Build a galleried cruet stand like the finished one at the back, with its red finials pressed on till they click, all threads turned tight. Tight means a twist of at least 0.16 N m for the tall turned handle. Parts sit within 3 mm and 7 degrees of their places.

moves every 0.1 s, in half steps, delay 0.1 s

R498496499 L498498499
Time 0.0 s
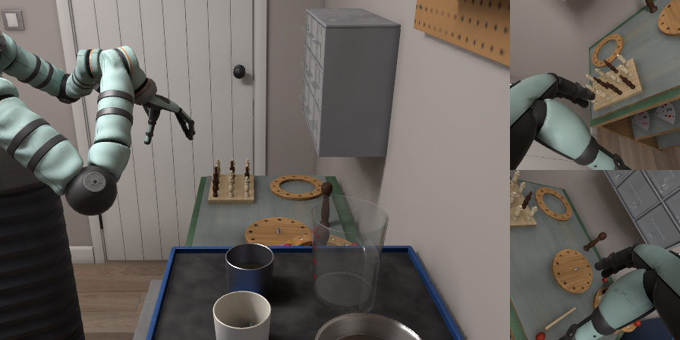C523 R451592519500600500590500543080t513490603i518589604m503590605e426594451 L416603582500600500410500457081t513510603i518411604m503410605e353588627

R489486495e514480489
R476470490e532448471
R466452483e549406455
R455440478e552382452
R456444476e535404468
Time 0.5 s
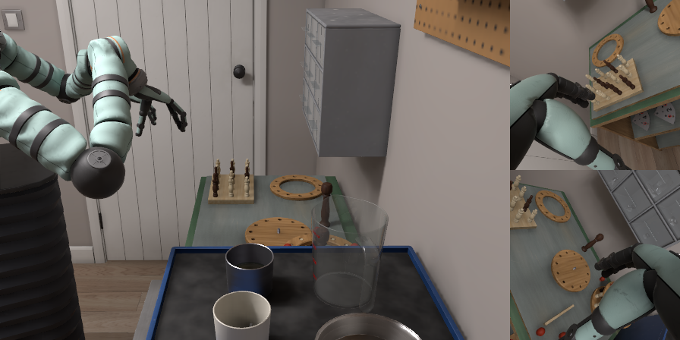C523 R444583516501600500590500543080t513490603i518589604m503590605e435575442 L416604582500600500410500457081t513510603i518411604m503410605e353588627

R467456482498502504500e515476510
R479470492499500502500e500530536 L497496501
R493484501e498528528
hold
hold
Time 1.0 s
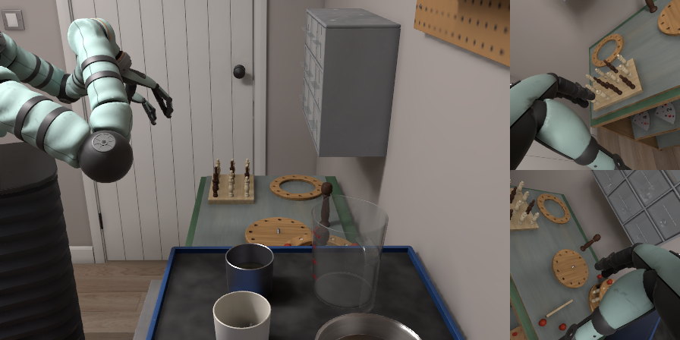C523 R440576514500600500590500543080t513490603i518589604m503590605e437575445 L416604583500600500410500457081t513510603i518411604m503410605e353588627

hold
hold
hold
R497506501 L498504499e502500505
R499518502e501524503 L498516499e506502512
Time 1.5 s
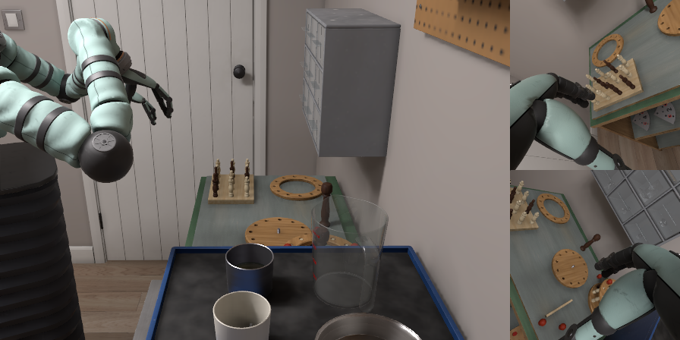C523 R439577514500600500590500543080t513490603i518589604m503590605e436575445 L416604582500600500410500457081t513510603i518411604m503410605e353588628

R501532503499500502500e504534502 L497528501e508512515
R502546501498500504500e503548504 L498538499e510520516
R504558502498500504500e498562504 L500546500e508526515
R505562503498500504500e496566505 L500546500e506530514
R504554502e500556504 L497540501e509528513
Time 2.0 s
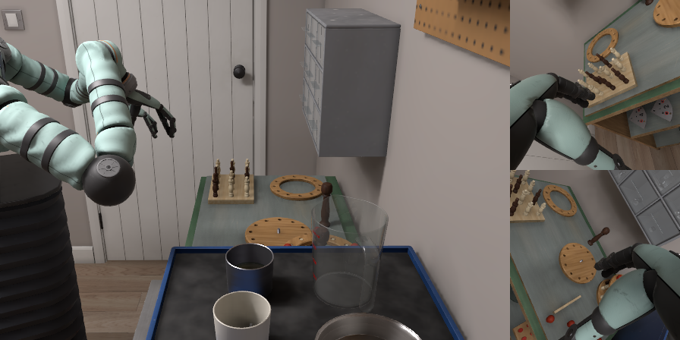C523 R441592514496600498590504543080t513490603i518589604m503590605e436590446 L416616582500600500410500457081t513510603i518411604m503410605e355594631

R501548503499500502500e505548504 L496536500499500502500e512528512
R501544503498500504500e509544504 L498532499e514526511
R504546502498500504500e506546505 L498536499e514526513
R505552503498500504500e505552504 L498538499e514528513
R504556502497500505500e505556504 L498538499e514528513
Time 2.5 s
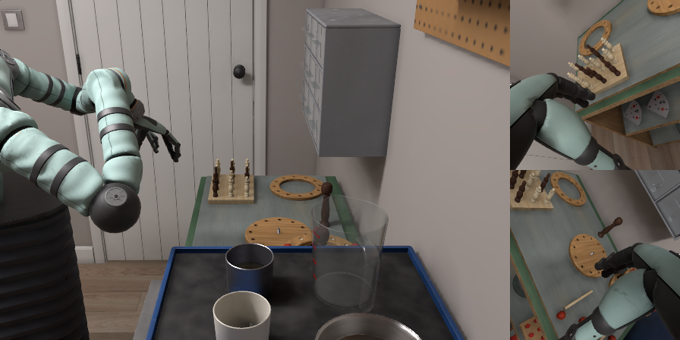C523 R442607515493600497590508543080t513490603i518589604m503590605e437603447 L416627582499600500410499457081t513510603i518411604m503410605e358602635

R504554502e505554504 L498538499e515526514
R504554502498500504500e506554505 L498538499e515526514
R503554504497500505500e508552506 L498536499e520524514
R505556504497500505500e508554506 L498534499e520522514
R505556503497500505500e506554505 L498534499e522520515
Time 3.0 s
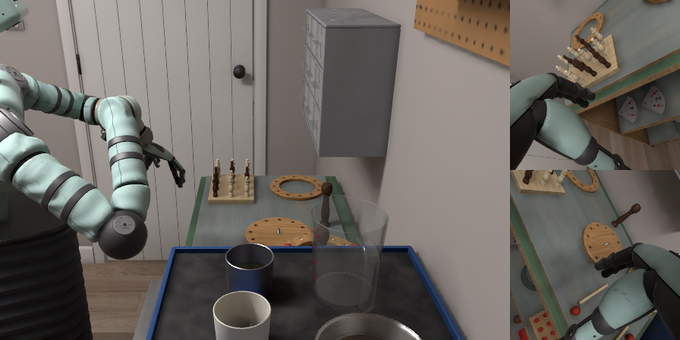C523 R444623516488599494590513543080t513490603i518589604m503590605e439618448 L416639582499600500410499457081t513510603i518411604m503410605e363609639

R504556502497500505500e506554505 L498534499e523516516
R504556502498500504500e506554505 L497534501e525512517
R504550502498500504500e513546504 L496528498e530504517
R502536501498500504500e521530503 L496518498501500498500e531492515
R499516502e512516503 Le522480510
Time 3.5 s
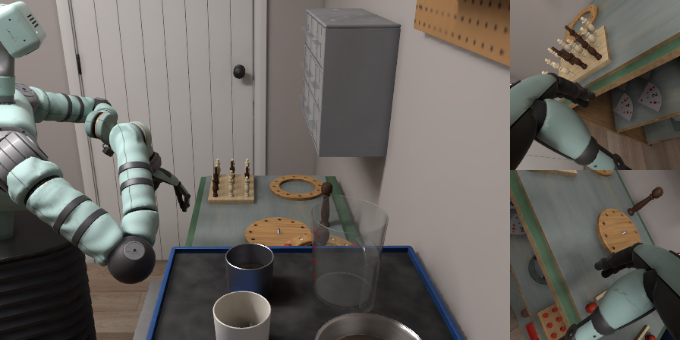C523 R445638516484598492589518542080t513490603i518589604m503590605e443630448 L416648582500600500410500457081t513510603i518411604m503410605e371611643

hold
hold
hold
R498500499
hold
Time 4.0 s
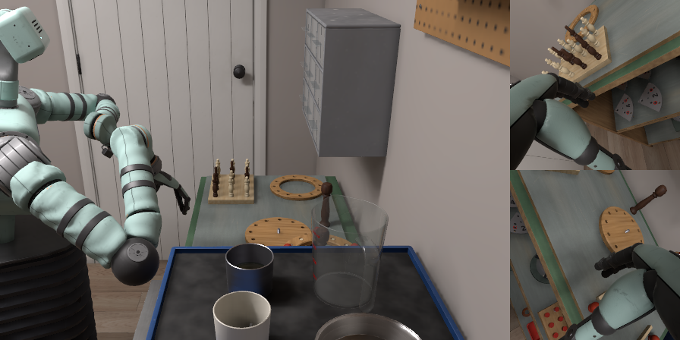C523 R445638516484598492589518542080t513490603i518589604m503590605e443630448 L416647582500600500410500457081t513510603i518411604m503410605e372608643

R494492508
R485478522e528468525
R472460535e546440542
R458446544497500501500e557414561
R500500500499500502500
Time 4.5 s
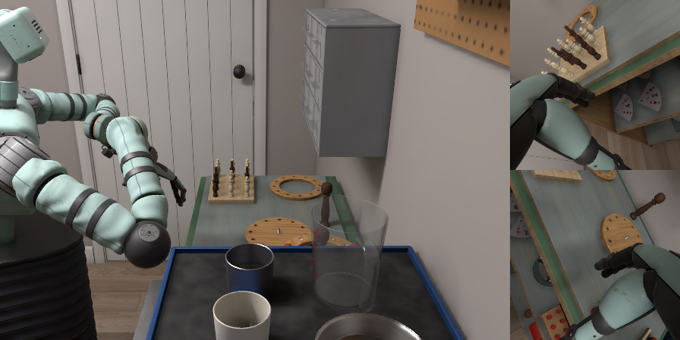C523 R442634520484598492589518542080t513490603i518589604m503590605e448623452 L415647582500600500410500457081t513510603i518411604m503410605e372609643

hold
hold
hold
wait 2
B495502495
B487506487
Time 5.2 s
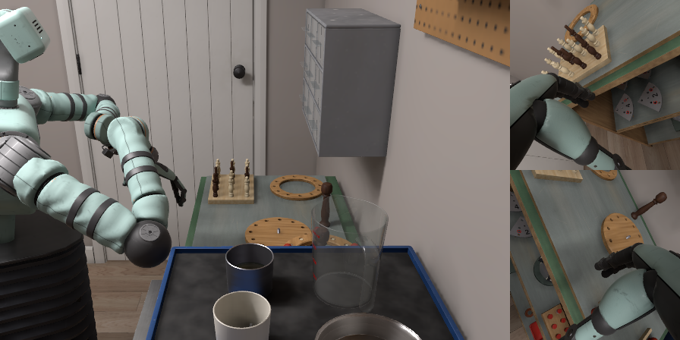C523 R442634521483598492589519542080t513490603i518589604m503590605e448623452 L416648582500600500410500457081t513510603i518411604m503410605e372609643

B482508483
B486506487
B494502491
B499500485
B501500470
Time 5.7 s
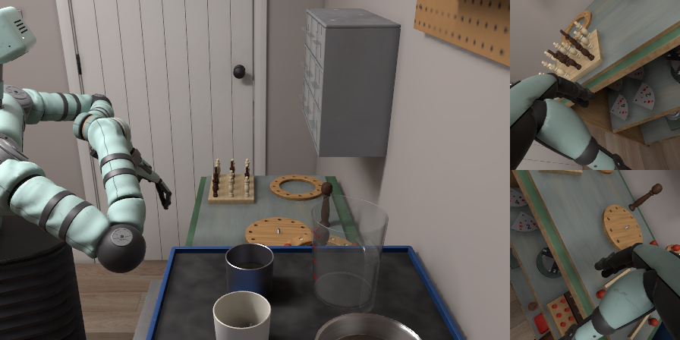C523 R434634515484598493591518538080t513490603i518589604m503590605e437623445 L411647578500600500408500462081t513510603i518411604m503410605e373609641

B501500455
R493494497501500498500 B500500443
B500500436
B500500433
L500498500 B500500435
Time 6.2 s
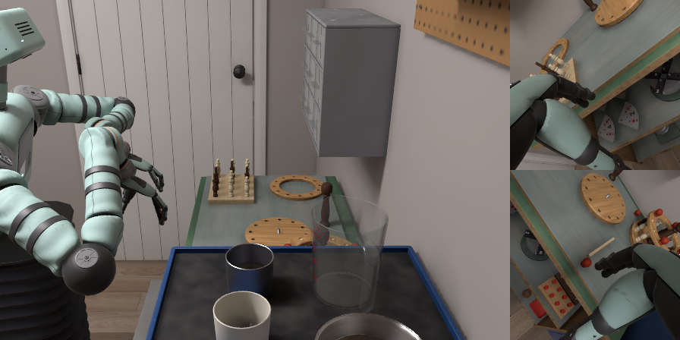C523 R433634494482598496597518519080t513490603i518589604m503590605e420623424 L422647561500600500402500481081t513510603i518411604m503410605e399609629

R502500501 B500500441
B500500451
B500500465
B500500481
hold
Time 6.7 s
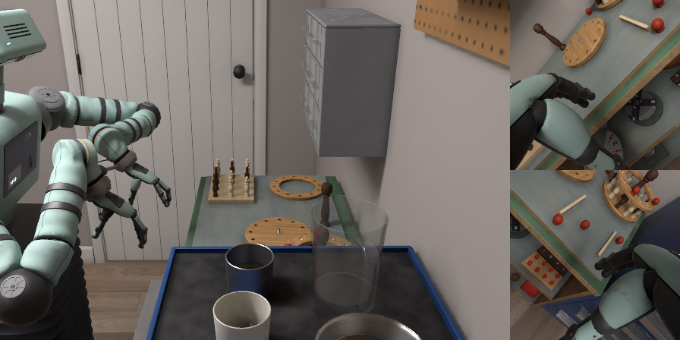C523 R427635475482598500598518501080t513490603i518589604m503590605e403623411 L429648543500600500400500499081t513510603i518411604m503410605e416609616

hold
hold
hold
hold
R506476496501498494500
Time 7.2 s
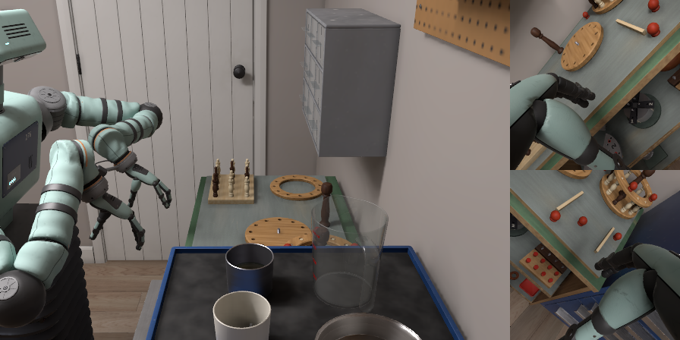C523 R427635475482598500598518500080t513490603i518589604m503590605e403623411 L429648543500600500400500500081t513510603i518411604m503410605e416609616

R516452490502496487500
R523430485502496483500
R528416483503494479500e510450485
R531406482502492477500e507446481
R532404480502492477500e503448484
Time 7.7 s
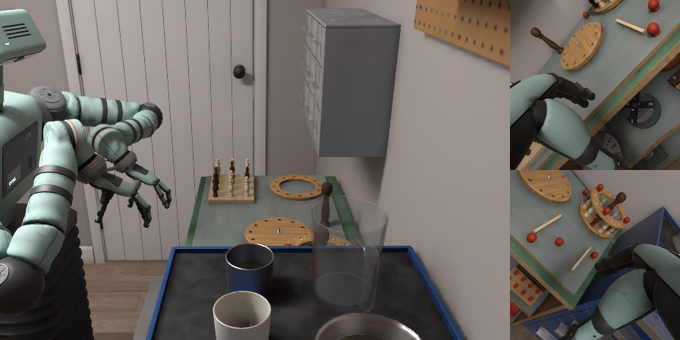C523 R434616471498600501600501506080t513490603i518589604m503590605e405611407 L429648543500600500400500500081t513510603i518411604m503410605e416609617

R533406478503494475500e499452484
R535406479503494475500e498456486
R534406481503494475500e498460490
R534404481503492475500
R532406480503492475500
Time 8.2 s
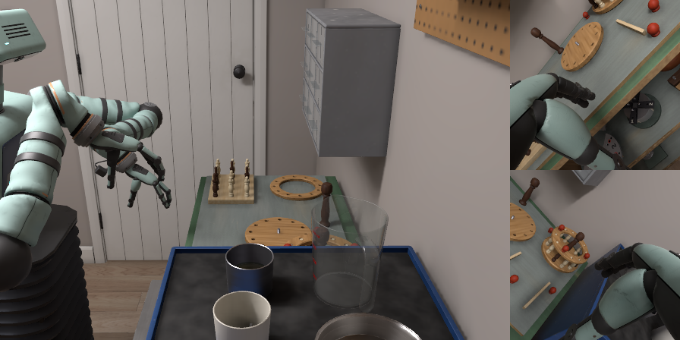C523 R445589465521598505597478512080t513490603i518589604m503590605e405599404 L429648543500600500400500500081t513510603i518411604m503410605e416609617

R532408480503494475500e515488514
R534410481502494477500
R531416482502494479500
R522436486500496482500
R512458493500498487500e523508527
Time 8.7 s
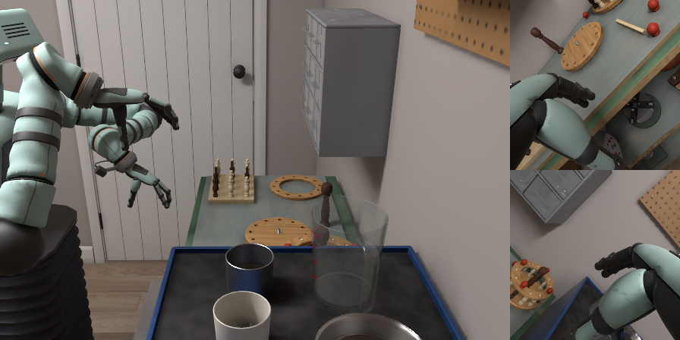C523 R454567460540591508590459518080t513490603i518589604m503590605e410595408 L429648543500600500400500500081t513510603i518411604m503410605e416609617

R506478496e517510519
R500492500501500498500
hold
hold
hold
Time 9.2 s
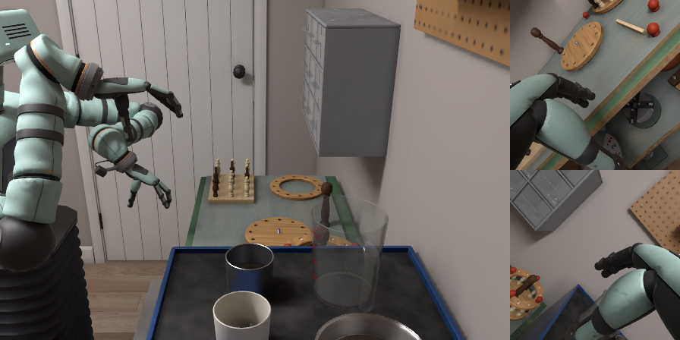C523 R455564459542590509588457518080t513490603i518589604m503590605e412595410 L429648543500600500400500500081t513510603i518411604m503410605e416609616

hold
R496496503
R496494503
hold
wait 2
Re493496492
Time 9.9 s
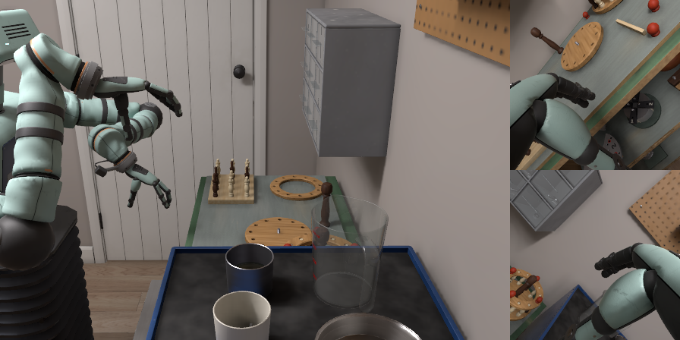C523 R455564459542590509588457518080t513490603i518589604m503590605e412595410 L429648543500600500400500500081t513510603i518411604m503410605e416609616

Re470476465
R495496502e450458447
Re441446447
Re438440454
Re437442460
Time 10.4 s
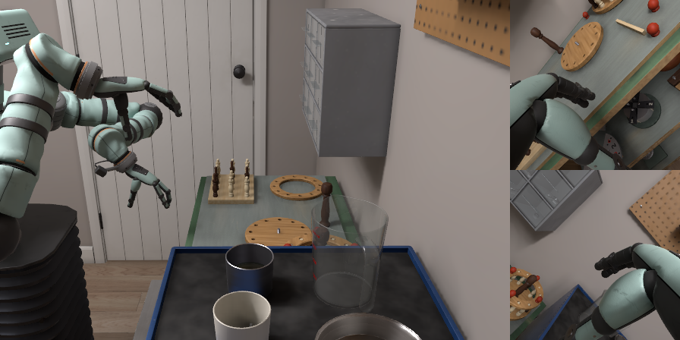C523 R455564459542590508589457517080t513490603i518589604m503590605e398582398 L429648543500600500400500500081t513510603i518411604m503410605e416609617

Re434438470
Re439438479
R497496501e449448486
Re471470495
hold
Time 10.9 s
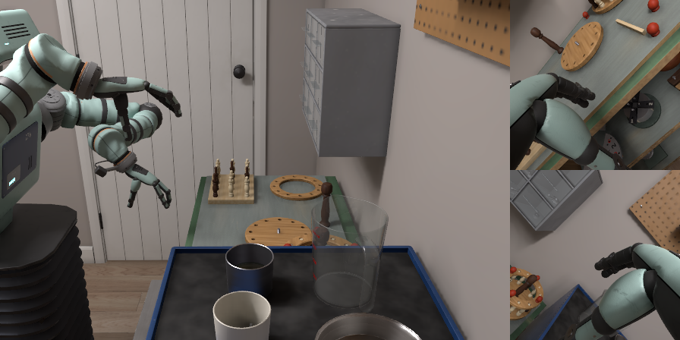C523 R455564459543590508588457518080t513490603i518589604m503590605e384567393 L429648543500600500400500500081t513510603i518411604m503410605e416609617

hold
hold
hold
B502500500
B510500500
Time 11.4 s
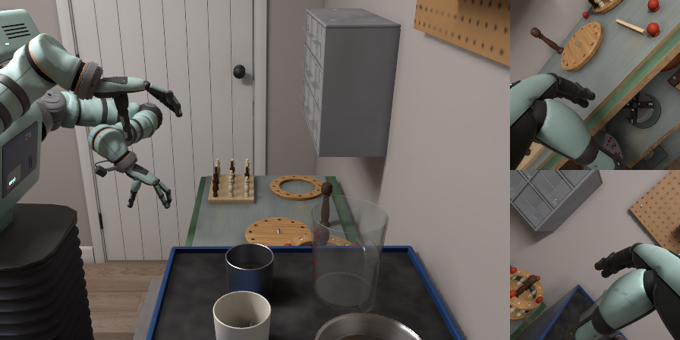C523 R455564459542590509588457518080t513490603i518589604m503590605e384567393 L429648543500600500400500500081t513510603i518411604m503410605e416609616

B522499500
B534498499
B544498499
B551498500
B555498500
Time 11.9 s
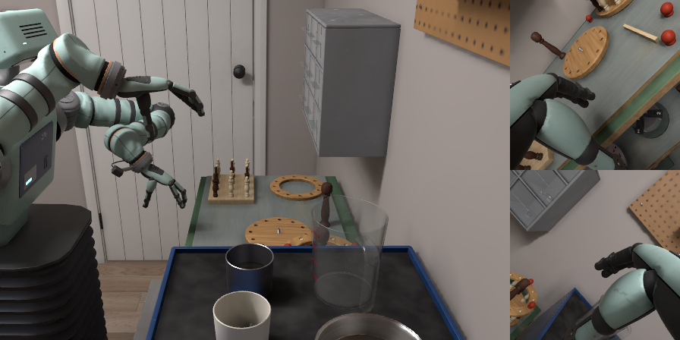C523 R472564458542590508588457517080t513490603i518589604m503590605e404567392 L446648542500600500400500500081t513510603i518411604m503410605e436609616

B555498499
B552498499
B547498500
B538498500
B527499499
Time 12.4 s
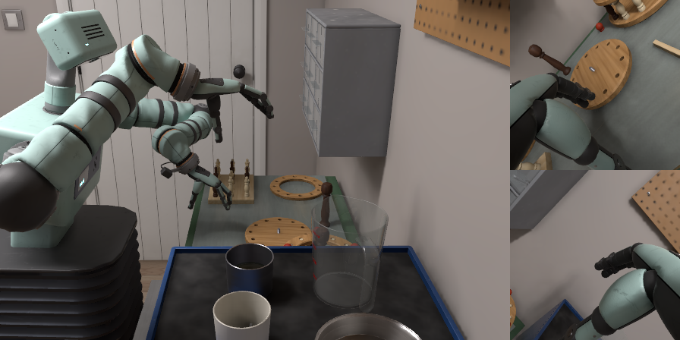C523 R501564457542590508589457517080t513490603i518589604m503590605e430567391 L475648541500600500400500500081t513510603i518411604m503410605e463609614

B515499500
hold
hold
hold
hold
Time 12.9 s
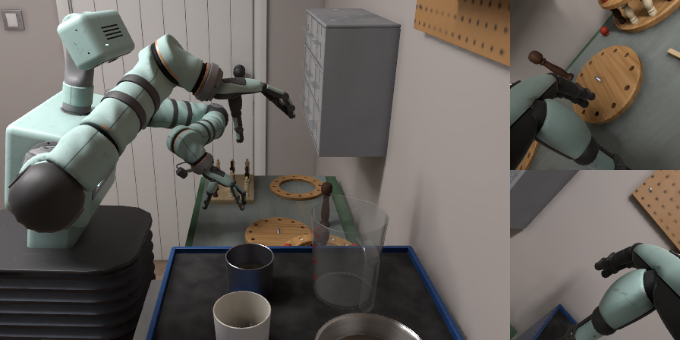C523 R505563457543590508588456517080t513490603i518589604m503590605e433567390 L479647540500600500400500500081t513510603i518411604m503410605e467609614

hold
hold
hold
hold
hold
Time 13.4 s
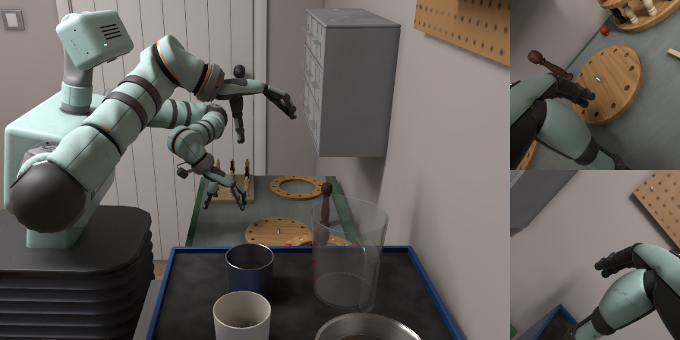C523 R506564457542590508589457517080t513490603i518589604m503590605e433567391 L480648540500600500400500500081t513510603i518411604m503410605e467609614

hold
hold
Li501500500
Lm501500500
Li502500500m502500500
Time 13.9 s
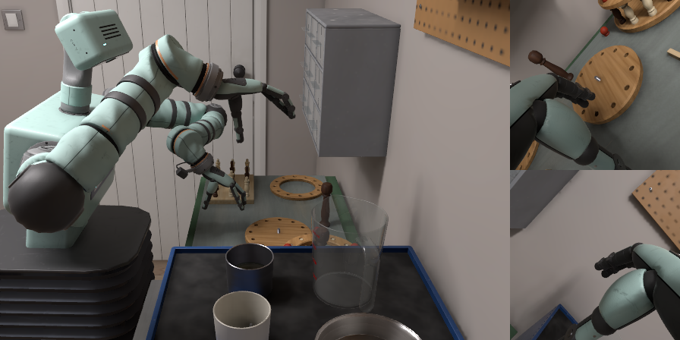C523 R506564457542590508589457517080t513490603i518589604m503590605e434567391 L480648540500600500400500500081t513510603i518411604m504411605e467609614

hold
hold
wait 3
L499482502t500495501i500508501m500506500
L500468504t500489501i500514501m500511500
L505468513500502500500t500489501i500514501m500512500
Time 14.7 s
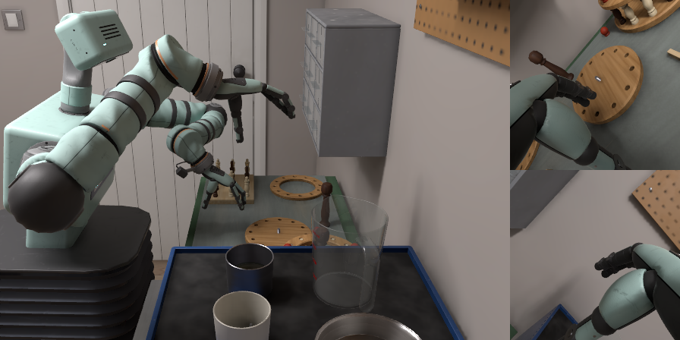C523 R506564457542590508588457517080t513490603i518589604m503590605e434567391 L480645540500600500400500500081t513508604i520415605m505413605e467606614

L508474524500504500500t500487500i500511500m500512500
L515482538500506500500t500489500i500511500m500512500
L522488551500508500500t500488500i500511500m500512500
L523494558500508500500t500487500i500511500m500512500
L522498560501508498500t500489500i500505500m500512500
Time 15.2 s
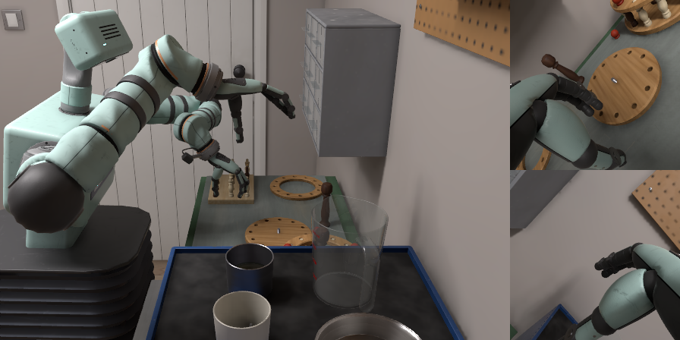C523 R506564457542590508588457517080t513490603i518589604m503590605e433567391 L485641550499600500400499505045t513490605i520434606m505432605e457604628

L521500561501508498500t500491500i500506500m500505500
L519502561500508500500t500497500m500505500
L517502562500510500500t500501500i500501500m500501500
L514502562501510498500t501490497i500506498m500507498
L510502563501508498500t500498500i500501500m500501500
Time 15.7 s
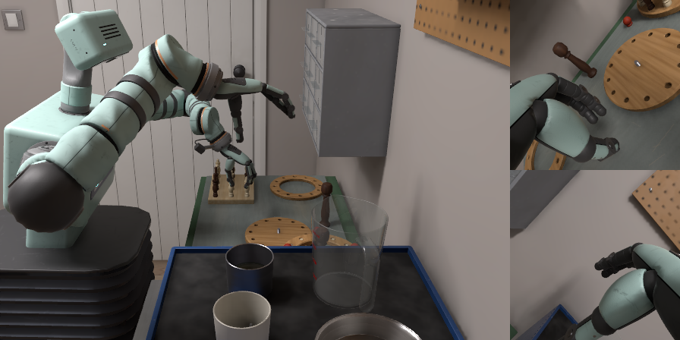C523 R506564457542590508588457517080t513490603i518589604m503590605e434567391 L491642567500600500401500514028t513482605i520441606m505441605e440600641

L507502563500508500500t500491498i500505499m500504499e439474530
L507502563500510500500t499503501i500498501m500498501
L505502563500510500500
L502502561500508500500
L499504557500508500500
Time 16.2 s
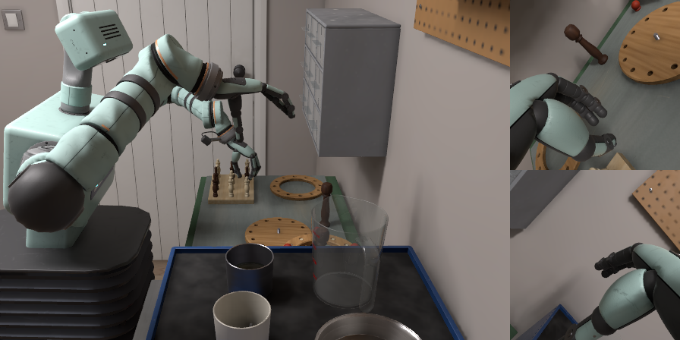C523 R506564457542590508588457517080t513490603i518589604m503590605e434567391 L494643584500600500403500523023t513478604i520443605m505443605e423589648

L498502550500506500500
L498500541500504500500
L498500532500504500500
L496502527500504500500
L497500514
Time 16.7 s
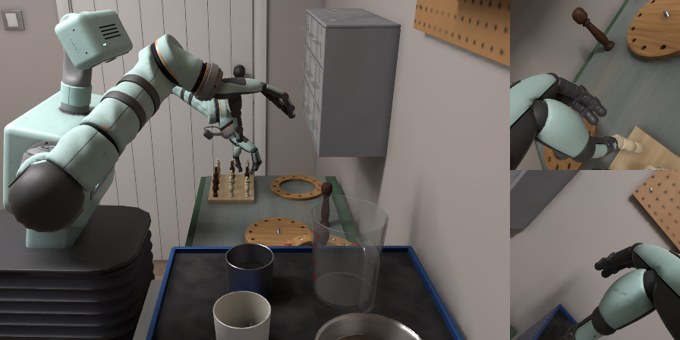C523 R506564457542590508588457517080t513490603i518589604m503590605e434567391 L494644596500600500404500528025t512479604i520442606m505442605e416580649

hold
L497496501
hold
hold
hold
